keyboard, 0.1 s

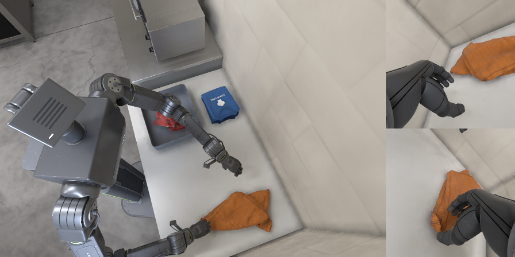R -25 1156 -23, 6 100 3, 89 -7 45, 43, tips 13 11 104, 18 67 105, 4 67 105, -11 67 102, -23 68 92. L 132 1057 223, 9 99 -5, -85 10 52, 44, tips 13 -11 104, 18 -68 105, 3 -67 105, -11 -68 102, -23 -70 92. Base. Camera 1208, -5 92 40, 100 5 0

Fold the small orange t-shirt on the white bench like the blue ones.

-
